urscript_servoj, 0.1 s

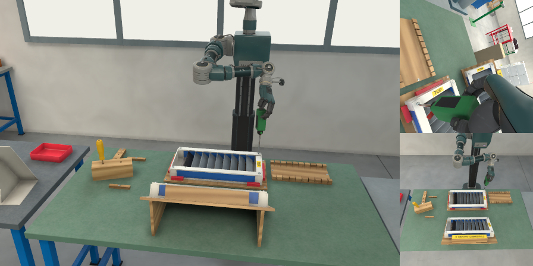R joints 79 12 -91 117 39 -103 66, 445 80 279, 13 -37 -92, 90 43 -5, 35, tips 24 22 124, 23 73 125, 7 71 124, -10 42 56, -21 38 54. Torso joints 879. Base. Camera 2033 -22 926, -89 -11 -43, -13 99 0
servoj([1.3771, 0.2158, -1.5920, 2.0422, 0.6892, -1.7925, 1.1508])
rq_move(162)
set_thumb([0.024, 0.022, 0.124])
set_index([0.023, 0.073, 0.125])
set_middle([0.007, 0.071, 0.124])
set_ring([-0.010, 0.042, 0.056])
set_little([-0.021, 0.038, 0.054])
set_torso([0.879])
set_base([0.000, 0.000, 0.0000])

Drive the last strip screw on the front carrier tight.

servoj([1.3704, 0.2115, -1.5987, 2.0304, 0.6781, -1.7826, 1.1492])
rq_move(201)
set_thumb([0.024, 0.060, 0.109])
set_index([0.022, 0.052, 0.120])
set_middle([0.006, 0.055, 0.118])
set_ring([-0.010, 0.042, 0.057])
set_little([-0.021, 0.038, 0.055])
set_base([0.000, 0.000, 0.0005])
